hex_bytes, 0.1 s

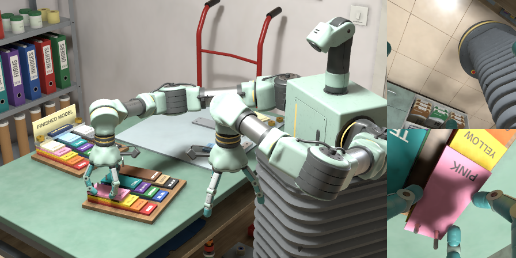R -273 938 1559, -3 100 -9, -38 -10 -92, 60, tips 0 -46 147, 28 20 146, -28 20 146. L 75 791 1274, 0 100 0, -38 0 93, 142, tips 0 82 147, 71 -41 147, -71 -41 147. Base. Camera 1840, -1 43 90, 100 1 0

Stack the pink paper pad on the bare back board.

8037F980C8008008008668007DA80D84082780B7BF82780C800800800800800800000800800800800800800800800800800800800
